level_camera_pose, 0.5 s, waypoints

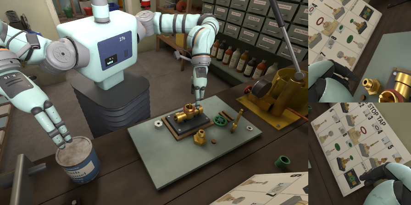R -201 238 207, 0 100 0, 77 0 -63, 81, tips 13 -10 103, 18 89 104, 3 90 105. L 141 379 454, 0 100 0, -2 0 100, 49, tips 13 2 104, 13 -83 105, 5 -36 62. Base. Camera 533, -1 66 75, 100 2 0
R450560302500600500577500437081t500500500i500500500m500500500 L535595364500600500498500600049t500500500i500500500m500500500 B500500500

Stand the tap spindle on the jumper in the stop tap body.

L561595356500600500475500597019t500482500i500521500m500500499
